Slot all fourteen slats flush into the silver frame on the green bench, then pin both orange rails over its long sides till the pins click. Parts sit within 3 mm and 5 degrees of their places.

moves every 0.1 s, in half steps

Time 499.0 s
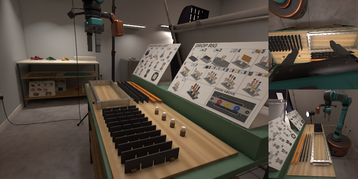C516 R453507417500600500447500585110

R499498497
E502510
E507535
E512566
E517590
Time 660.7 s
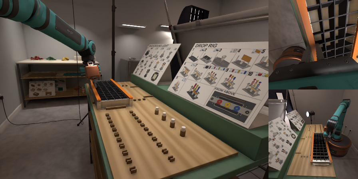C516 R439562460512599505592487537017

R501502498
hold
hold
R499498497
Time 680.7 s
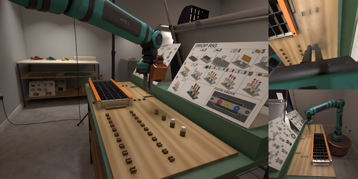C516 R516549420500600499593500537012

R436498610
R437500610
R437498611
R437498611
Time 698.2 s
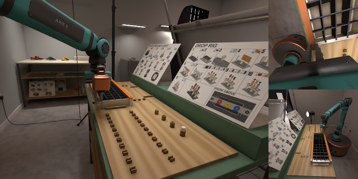C516 R460561408500600500593500537024

hold
hold
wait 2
R507474494
R520452487
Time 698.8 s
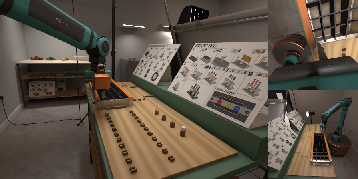C516 R461558407500600500593500537028

R554448467
R585464448
R607482437
R614492433
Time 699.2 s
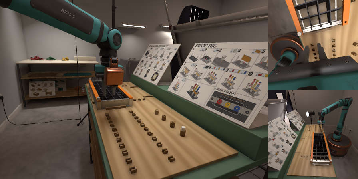C516 R473552400499600500593500537028

R617498432
R617500432
R615498431
R615498431
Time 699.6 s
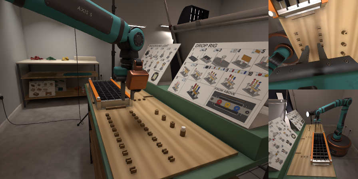C516 R497552387499600501593501537028

R615498431
R617500432
R617500432
R617502432
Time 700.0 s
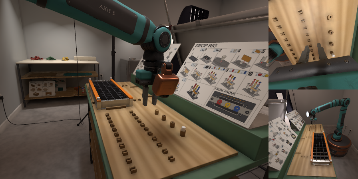C516 R519552375499600501593501537028

R614508433
R612514434
R603526440
R590534447
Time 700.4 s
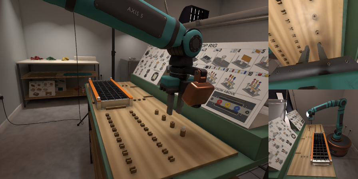C516 R538556363499600501593501537028

R561540464
R536538480
R514526491
hold
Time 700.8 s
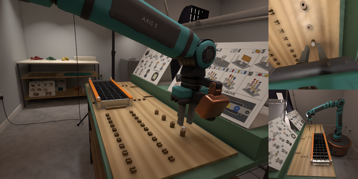C516 R545562359500600500593500537028

hold
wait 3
R497498501
R497498503
hold
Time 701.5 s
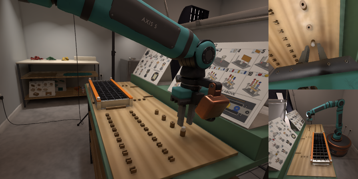C516 R545562359500600500593500537028

hold
hold
R498510499500498500500
R496520499
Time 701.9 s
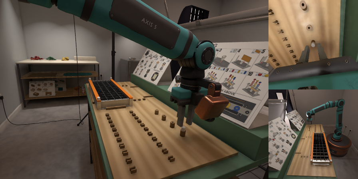C516 R545563360500600500593500537028

R498528499
R498524499
R498516499
hold
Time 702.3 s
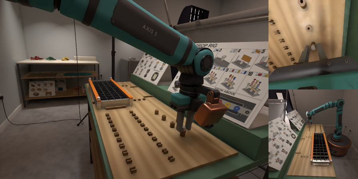C516 R545568360500600500593500537028

hold
R498496499501500498472
hold
hold
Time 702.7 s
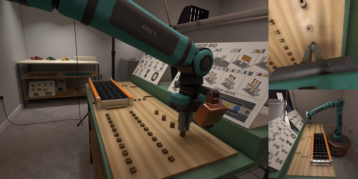C516 R545568359500600500593500537012

hold
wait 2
R497470501
R496440505
R483414521
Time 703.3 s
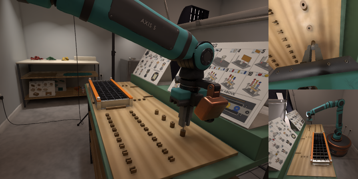C516 R545561360500600500593499537012

R466410542
R444428570
R430456588
R423482600
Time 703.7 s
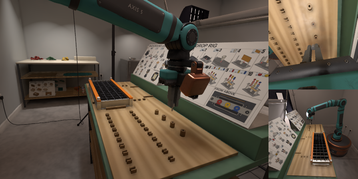C516 R535550373501600500593499537012

R420494603
R420498603
R420498603
R420498603
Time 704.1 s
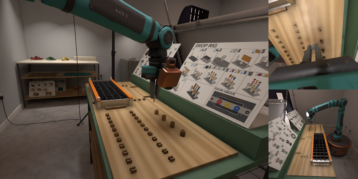C516 R520550392501600500593499537012

R419498605
R419498605
R420502602501502503500
R427508596
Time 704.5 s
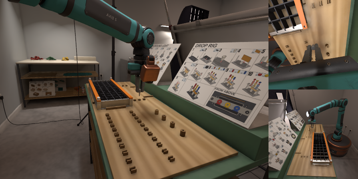C516 R506550411500600500593500537012

R436514584
R452518563
R468520539
R485516518
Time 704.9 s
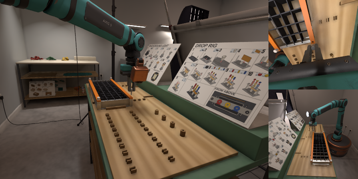C516 R498553422500600500593500537012

hold
hold
R499498497
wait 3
R501496496
hold
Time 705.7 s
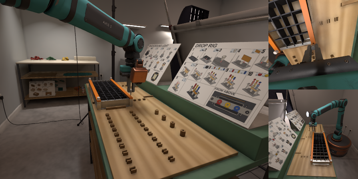C516 R497554423500600500593500537012

hold
R500498496
hold
hold
hold
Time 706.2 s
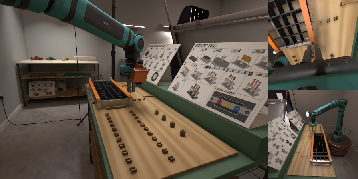C516 R498554422500600500593500537012

R498500499
R498504499503498499500
R498508499
R499510497502500501500
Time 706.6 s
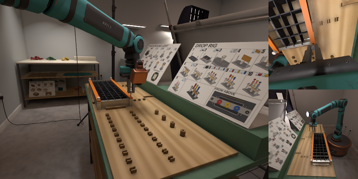C516 R497556423500600501593500537012

R501512496
R501514496
R499514497
R500516496
